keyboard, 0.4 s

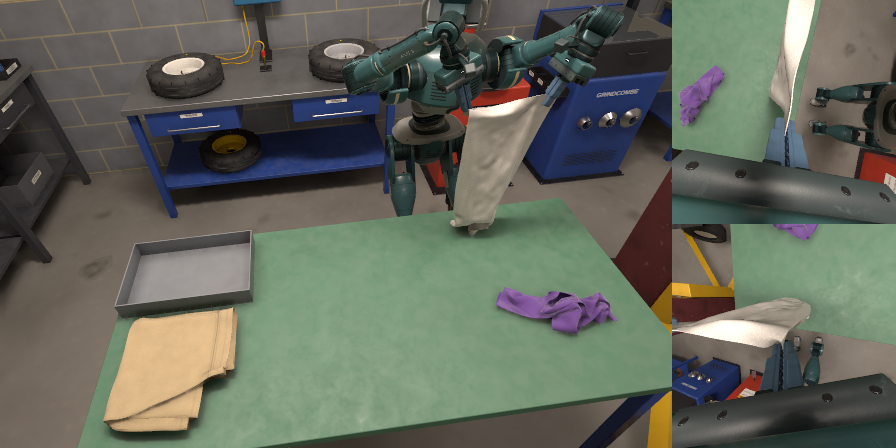R 316 540 1006, 34 94 -1, -86 31 -41, 2. L 538 552 1036, -39 92 -5, -13 0 99, 2. Base. Camera 1823, -3 69 73, 100 5 0

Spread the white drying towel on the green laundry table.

R> a3 r1 w1 k2 q4 x2 L> a2 r9 w1 l1 x2
